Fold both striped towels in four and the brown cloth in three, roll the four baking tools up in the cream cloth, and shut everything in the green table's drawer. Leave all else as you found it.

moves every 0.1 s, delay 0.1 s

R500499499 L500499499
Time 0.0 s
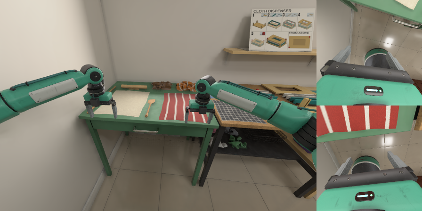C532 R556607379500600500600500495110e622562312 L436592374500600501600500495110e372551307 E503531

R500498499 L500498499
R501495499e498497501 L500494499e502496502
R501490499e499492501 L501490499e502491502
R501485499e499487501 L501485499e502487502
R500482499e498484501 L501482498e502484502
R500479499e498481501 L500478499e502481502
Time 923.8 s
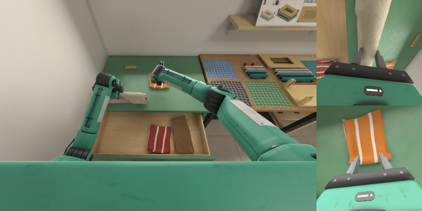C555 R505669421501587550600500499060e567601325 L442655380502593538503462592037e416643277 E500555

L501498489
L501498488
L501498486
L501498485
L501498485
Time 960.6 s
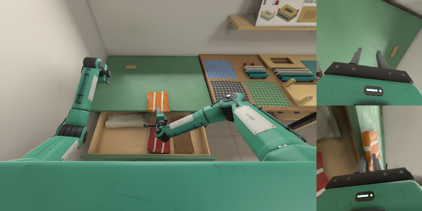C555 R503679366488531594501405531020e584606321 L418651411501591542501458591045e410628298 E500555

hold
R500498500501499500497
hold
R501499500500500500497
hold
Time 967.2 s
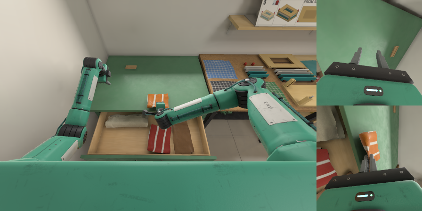C555 R503665365487563576501423564004e594587327 L418651411501591542501458591045e410628298 E500555

R500484499489500501500
R501485499489500500500
R501485498489500500500
R500485497489500500500
R500484496488500500500e502480504
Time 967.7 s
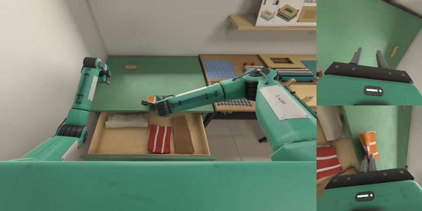C555 R503657364487577562501438578004e596578329 L418651411501591542501458591045e410628298 E500555

R500483495488500500500e502479504
R500483495489500501500
R501485496490500500500
R502488497492500500500
R501490497494500500500
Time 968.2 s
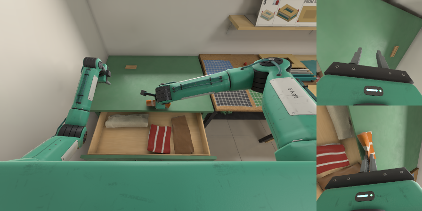C555 R503650362487587547501453588004e598571330 L418651411501591542501458591045e410628298 E500555

R500493497495500500500
R500496498
hold
hold
hold
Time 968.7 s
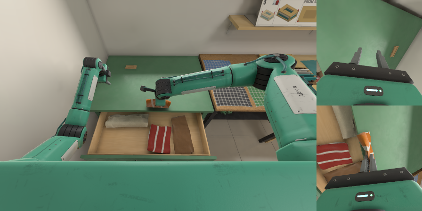C555 R503647362487591540501459591004e598568330 L418651411501591542501458591045e410628298 E500555

hold
R501497497499500500500
R501494496498500500500
R500490496497500500500
R500488495496500500500
R500486493494500500500
R500485490493500500500
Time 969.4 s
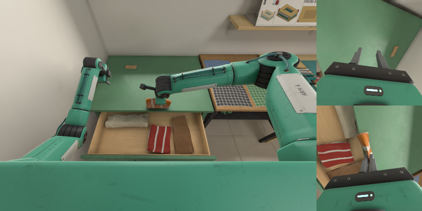C555 R502643360487592536501463593004e599566330 L418651411501591542501458591045e410628298 E500555

R498486488493500501500
R496489487493500501500
R493493486495500500500e492494503
R489495487e489496504
R486497487
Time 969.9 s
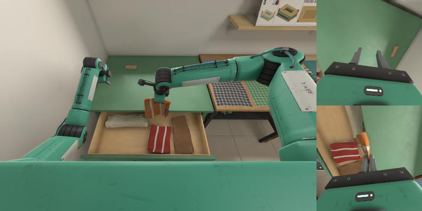C555 R501638355486596525501474597004e598562331 L418651411501591542501458591045e410628298 E500555

R486498488
R486498489499500500500
R486499490
R485499491
R484499491
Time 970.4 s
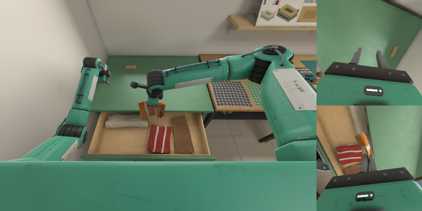C555 R493637349486596524501476597004e591563333 L418651411501591542501458591045e410628298 E500555

R484499492
R485500492
R485501493
R485502493
R484503493
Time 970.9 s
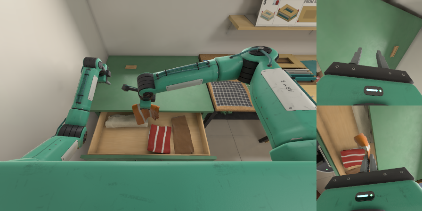C555 R484637345487596524501476597004e583564334 L418651411501591542501458591045e410628298 E500555

R484503494e483502502
R484504494
R485504494
R485505494
R485505494
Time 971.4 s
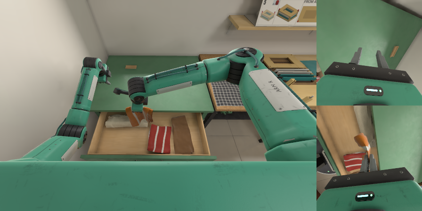C555 R475640342487596524501476597004e572567335 L418651411501591542501458591045e410628298 E500555

R486506495
R486507496
R487509497
R488511497
R490513498
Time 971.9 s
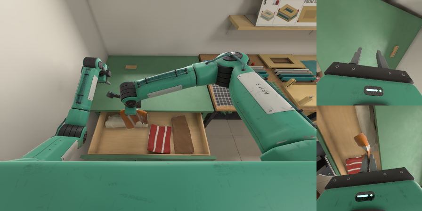C555 R467645341487596524501476597004e564571335 L418651411501591542501458591045e410628298 E500555

R491513498
R493514498501500500500
R495515498e491507498
R496516499
R496515499
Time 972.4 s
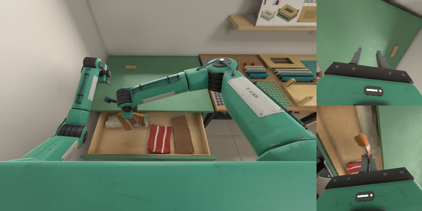C555 R463652340487596525501475597004e560575334 L418651411501591542501458591045e410628298 E500555

R497514498
R498511499501500501500
R499509499
R500506498
R501502499
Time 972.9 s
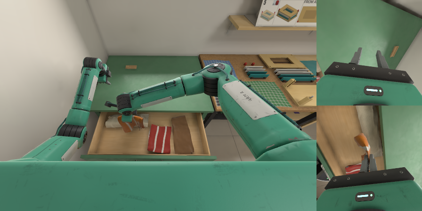C555 R461659340486596526501474597004e557579333 L418651411501591542501458591045e410628298 E500555

hold
hold
R501499499
hold
hold
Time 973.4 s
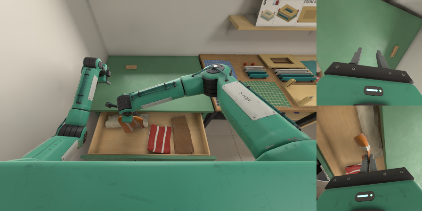C555 R461660340486596526502474597004e557580333 L418651411501591542501458591045e410628298 E500555

hold
hold
hold
hold
R501497500
R501495501
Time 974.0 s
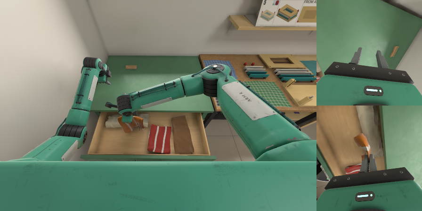C555 R461660340486596526502474597004e557580333 L418651411501591542501458591045e410628298 E500555

R500493502500500499500
R500491503
R499490506
R499491509
R500495511
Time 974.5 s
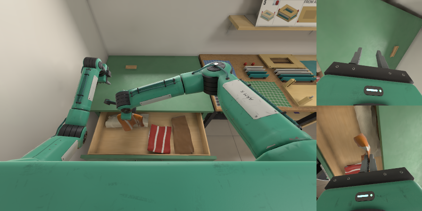C555 R460656343487596526501474597004e557578333 L418651411501591542501458591045e410628298 E500555

R500498512
R500499513
R500499511
R500504505501500500500e497499500
R500509499
